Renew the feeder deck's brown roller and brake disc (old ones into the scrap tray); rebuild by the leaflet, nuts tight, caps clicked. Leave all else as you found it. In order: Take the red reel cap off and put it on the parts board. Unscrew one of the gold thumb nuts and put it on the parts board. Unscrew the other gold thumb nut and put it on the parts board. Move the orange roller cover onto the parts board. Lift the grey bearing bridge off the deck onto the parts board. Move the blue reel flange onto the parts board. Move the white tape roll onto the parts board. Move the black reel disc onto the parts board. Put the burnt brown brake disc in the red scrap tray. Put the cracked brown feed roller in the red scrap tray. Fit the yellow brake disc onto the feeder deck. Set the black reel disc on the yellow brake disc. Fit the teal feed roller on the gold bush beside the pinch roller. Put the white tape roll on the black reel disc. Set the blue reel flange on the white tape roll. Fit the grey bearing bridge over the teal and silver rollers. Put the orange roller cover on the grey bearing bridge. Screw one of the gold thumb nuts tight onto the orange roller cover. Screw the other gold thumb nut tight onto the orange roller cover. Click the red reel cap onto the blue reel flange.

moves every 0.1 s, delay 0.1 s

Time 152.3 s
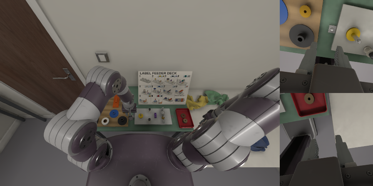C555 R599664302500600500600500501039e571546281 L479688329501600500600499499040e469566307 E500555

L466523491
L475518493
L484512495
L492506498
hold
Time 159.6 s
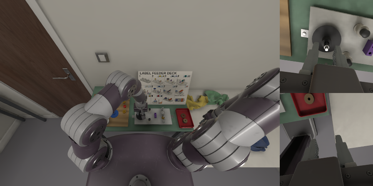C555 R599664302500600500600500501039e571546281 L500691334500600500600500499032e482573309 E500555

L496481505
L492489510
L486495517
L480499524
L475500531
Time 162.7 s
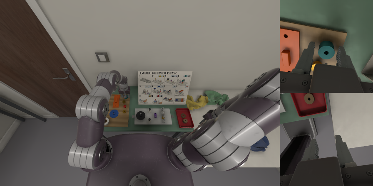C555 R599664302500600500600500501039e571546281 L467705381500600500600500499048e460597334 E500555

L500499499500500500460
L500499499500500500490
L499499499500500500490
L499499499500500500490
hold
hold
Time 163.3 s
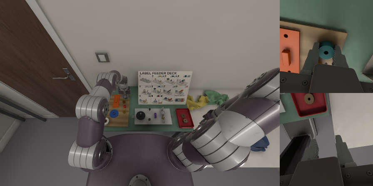C555 R599664302500600500600500501039e571546280 L467705380500600500600500499031e460597334 E500555

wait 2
L499493500
L499485500
L499474499
L500465498
L503461494
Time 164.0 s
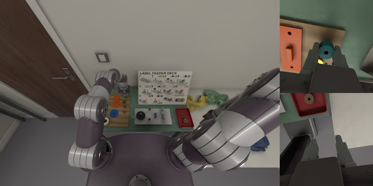C555 R599664302500600500600500501039e571546280 L467699381500600500600500499031e460592332 E500555

L507463488
L514471478
L522480469
L530490463
L536497460
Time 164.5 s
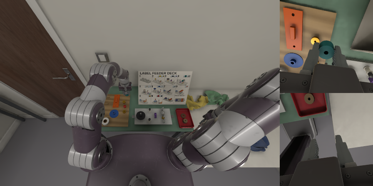C555 R599664302500600500600500501039e571546281 L473683372500600501600500499031e463576324 E500555

L540500460
L543500461
L544500464
L546500466
L548499469
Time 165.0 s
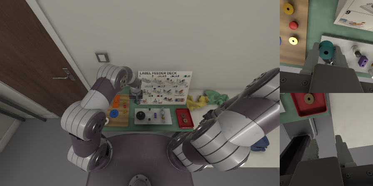C555 R599664302500600500600500501039e571546281 L494682353499600500600501499031e476570314 E500555

L549500471
L550500473
L551500475
L552499478
L552500480
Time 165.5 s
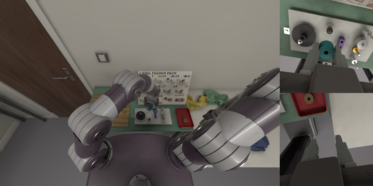C555 R599664302500600500600500501039e571546281 L520682338499600500600501499031e491571306 E500555

L548500483
L541501486500500498500
L530505490
L518510494
L508518497
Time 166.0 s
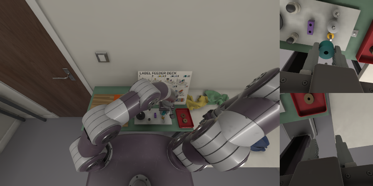C555 R598664302500600500600500501039e570546281 L543683331500600500600500499031e502577301 E500555

L502523499
L499520499
L499514499
L499506499
L499501499
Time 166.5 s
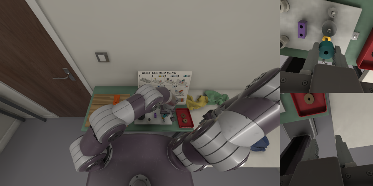C555 R599664302500600500600500501039e570546281 L545692330500600500600500499031e506585302 E500555

hold
hold
L499503500
L499507500
L499508499
L499508499
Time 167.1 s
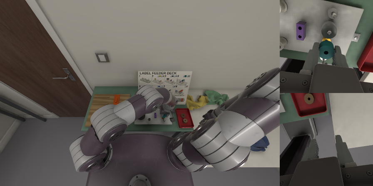C555 R599664302500600500600500501039e570546281 L545695330500600500600500499031e506587303 E500555

L499505499
hold
hold
L499503499
L499508499
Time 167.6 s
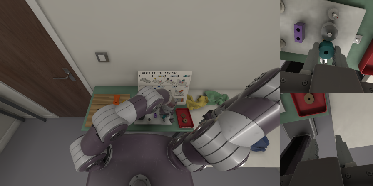C555 R599664302500600500600500501039e570546281 L545697330500600500600500499031e507588303 E500555

L499511499
L499510500
L499506499
L499501499
hold
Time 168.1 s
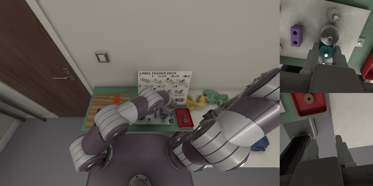C555 R599664302500600500600500501039e570546281 L545701330500600500600500499031e508592304 E500555

hold
L499501499500500500510
hold
hold
hold
L499496499
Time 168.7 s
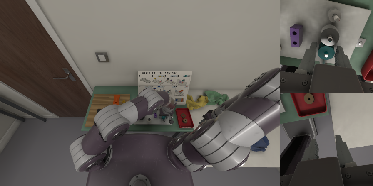C555 R599664302500600500600500501039e570546281 L545702330500600500600500499041e508592303 E500555

L499491499
L499484499
L499477499
L499471500
L499470500
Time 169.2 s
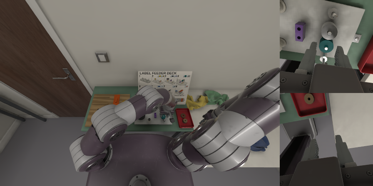C555 R599664302500600500600500501039e570546281 L545694330501600500600499499041e507587303 E500555

L497474499500500500533
L494481498
L488489498
L481495498
L472498498
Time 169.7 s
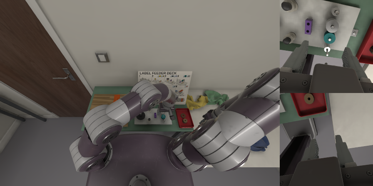C555 R599664302500600500600500501039e570546281 L543684330501600501600499499074e503578301 E500555

L464499498
Re502500500 L456500497e478488500
L450500496e474487500
L445499495e472486500
L443499495
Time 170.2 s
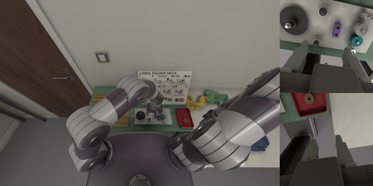C555 R599664302500600500600500501039e571546281 L520684329501600500600499499074e492571301 E500555

L443500496
L443500496
L443499496
L443499496
L443500496500500502500
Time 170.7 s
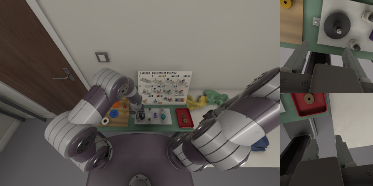C555 R599664302500600500600500501039e571546281 L490684327502600500600498499074e476564302 E500555

L442500496
L442500496
L442500495
L442502495
L443505496
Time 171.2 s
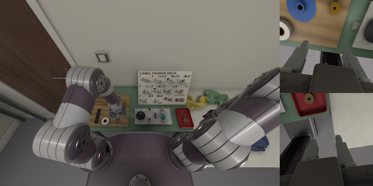C555 R599664302500600500600500501039e571546281 L461684325501600500600499499074e458561303 E500555

L446512497
L452520497
L459524497
L466525497
L476522498
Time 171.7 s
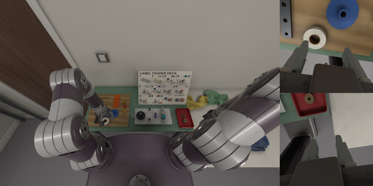C555 R599664302500600500600500501039e572546281 L436693323501600500600499499074e441567307 E500555

L484516498
L491509499500500501500
hold
hold
hold
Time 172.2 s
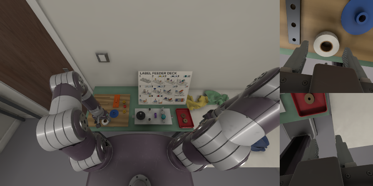C555 R599664302500600500600500501039e572546281 L431699323501600500600499499074e435574310 E500555

hold
L499502499
L499506499
L500511499
Re501500500 L500514499e500514501
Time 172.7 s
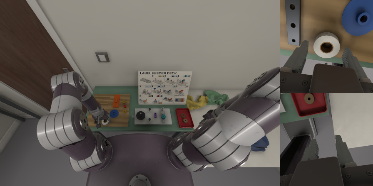C555 R599664302500600500600500501039e571546281 L430701323500600500600500499074e434575311 E500555

Re502500500 L500512499e501513498
L500507499e501508498
Re500501499 L500503499e501504499
hold
hold
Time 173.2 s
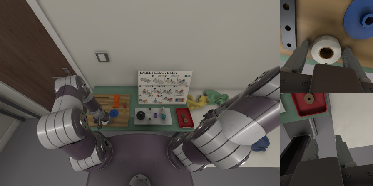C555 R599663302500600500600500501039e571545281 L431705323500600500600500499074e434580311 E500555

L500499500500500500460
L500499499500500500460
L500500499500500500460
hold
L499499500500500500460
L499499499500500500490
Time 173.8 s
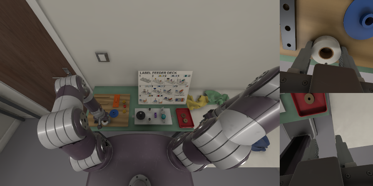C555 R599663302500600500600500501039e571545281 L431705323500600500600500499057e434580311 E500555

L500499499500500500490
L500500499500500500490
hold
hold
hold
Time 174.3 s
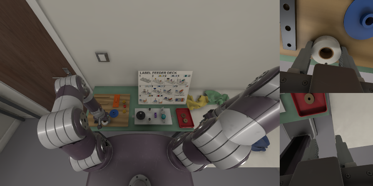C555 R599663302500600500600500501039e571545281 L431705323500600500600500499057e434580311 E500555

hold
L500493500
L500485500
L500474500
L501466499
L505462499
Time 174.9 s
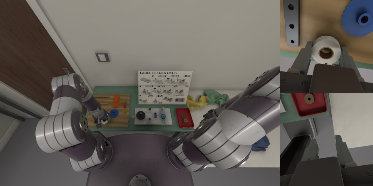C555 R599663302500600500600500501039e572545281 L431701323500600500600500499057e435574308 E500555

L512463501
L524471504
L535481506
L546490508
L553496509
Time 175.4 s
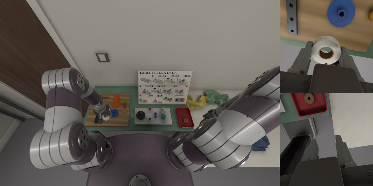C555 R599663302500600500600500501039e572545281 L438684324499600500600501499057e444561301 E500555

L556500508
L557500508
L557500509
L557500509
L556500509
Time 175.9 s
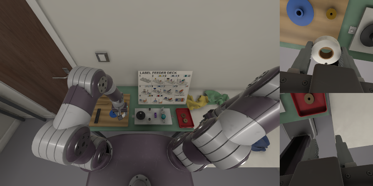C555 R599663302500600500600500501039e571545281 L468682329498600500600502499057e462561302 E500555

L555500508
L550500507500500498500
L542500505
L529503504
L517508502
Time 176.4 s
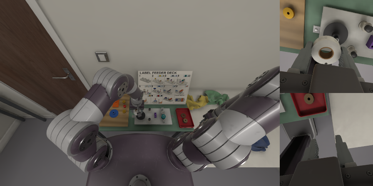C555 R599663302500600500600500501039e571545281 L495682334499600500600501499057e476565304 E500555

L507514501
L502519500
L500522499
L499521499
L499516499
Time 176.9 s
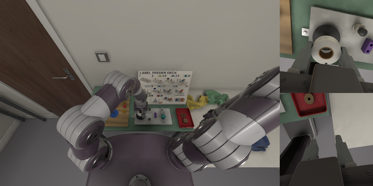C555 R599663302500600500600500501039e571545281 L500691335500600499600500499057e481572307 E500555

L499510499
hold
L499501499
hold
L499499499
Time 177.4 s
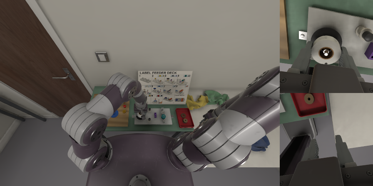C555 R599663302500600500600500501039e571545281 L500696334500600500600500499057e482576309 E500555

hold
hold
L499501499
L499503500
L499504500
L499503499
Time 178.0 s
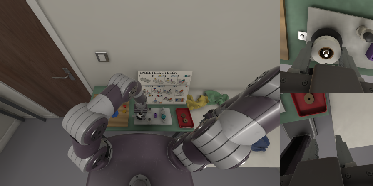C555 R599663302500600500600500501039e571545281 L500697335500600500600500499057e483577310 E500555

L499501499
hold
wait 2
L499503499
L499507499
L499509499
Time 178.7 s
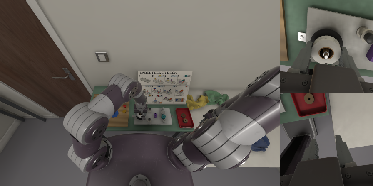C555 R599663302500600500600500501039e571545281 L500698335500600500600500499057e483578310 E500555

L499508499
hold
L499501499
hold
hold
L499501499501500500510
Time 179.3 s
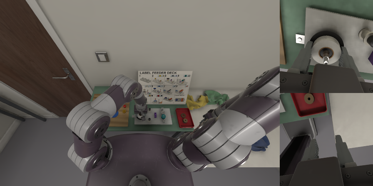C555 R599663302500600500600500501039e571545281 L500701335500600500600500499057e484581311 E500555

L499501499501500500509
hold
hold
L499496499
L499491499
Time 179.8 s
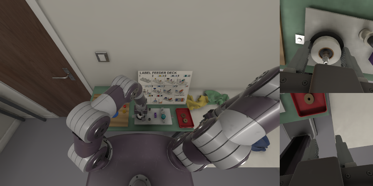C555 R599663302500600500600500501039e571545281 L500702334500600500600500499066e484581311 E500555

L499484499
L499476500
L499471499
L499469499
L496473499499500500472
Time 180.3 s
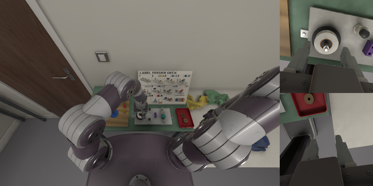C555 R599663302500600500600500501039e571545281 L500690334500600501600500499066e482573308 E500555

L492480500
L483488502
L472495503
L461499503
L452500504
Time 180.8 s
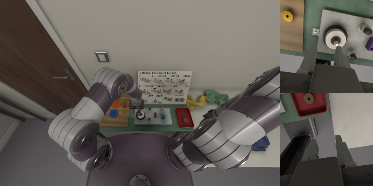C555 R599663302500600500600500501039e571545281 L491683336501600500600499499038e475566305 E500555

L446500505
L443500505
L442502505
L443506505
L448513504
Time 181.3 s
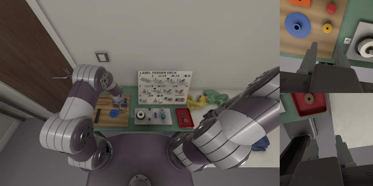C555 R599663302500600500600500501039e571545281 L463684339502600500600498499038e459564308 E500555

L455520504
L466525503
L478527501
L488523500
L495516500
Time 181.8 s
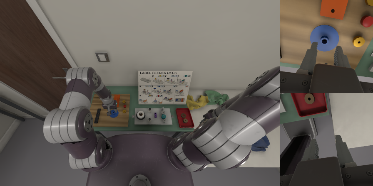C555 R599663302500600500600500501039e572545281 L445696340501600499600499499038e447573315 E500555

L498509499501500501500
hold
hold
hold
L500502500
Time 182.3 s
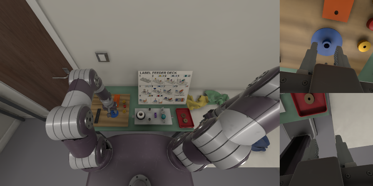C555 R599663302500600500600500501039e571545281 L444699341500600500600500499038e446576317 E500555

L500505500
L500509499
L500511499
L499510499
L499506499
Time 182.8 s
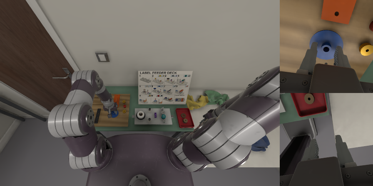C555 R599663302500600500600500501039e571545281 L445703341500600500600500499038e446580319 E500555

L500502499
L500500499
hold
L499500499500500500462
hold
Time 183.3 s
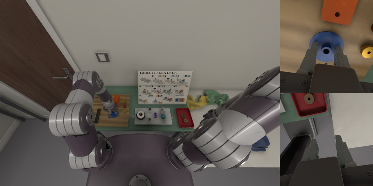C555 R599663302500600500600500501039e571545281 L444705341500600500600500499036e446581319 E500555

hold
L500499499
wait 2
L500493499
L499485499
Re501500500 L499474499e501481484
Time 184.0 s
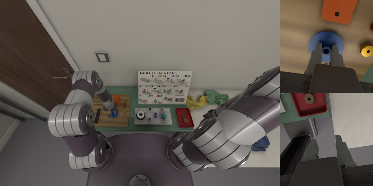C555 R599663302500600500600500501039e571545281 L445703340500600500600500499021e446580319 E500555

L500466499
L505461498
L511462498
L522471498
L533481497
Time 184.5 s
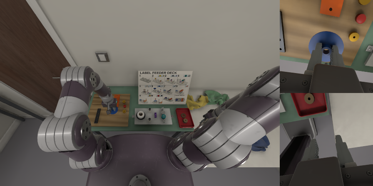C555 R599663302500600500600500501039e572545281 L447686340500600501600500499021e448567310 E500555

L544490496
L551497494
L555499493
L556499493
L557500493
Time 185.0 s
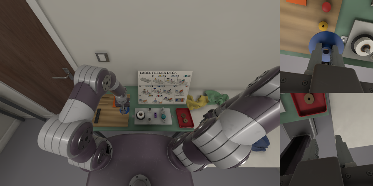C555 R599663302500600500600500501039e571545281 L469681338499600500600501499021e462563306 E500555

L555500493
L548500495
L538500495
L526503496
L516505497
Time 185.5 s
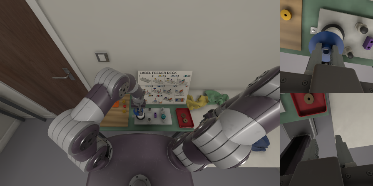C555 R599663302500600500600500501039e571545281 L495682335499600500600501499021e476565304 E500555

L507510499
L502514499
L499512499
L499508499
hold
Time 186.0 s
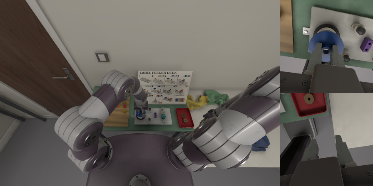C555 R599663302500600500600500501039e571545281 L500687335500600500600500499021e480570306 E500555

hold
L499499499
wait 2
L499504500
L499508500
L499510499
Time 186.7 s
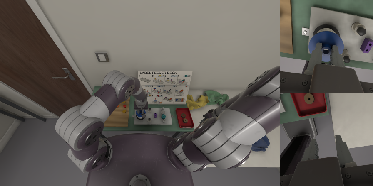C555 R599663302500600500600500501039e571545281 L500689335500600500600500499021e481571307 E500555

L499508499
L498505499
hold
hold
hold
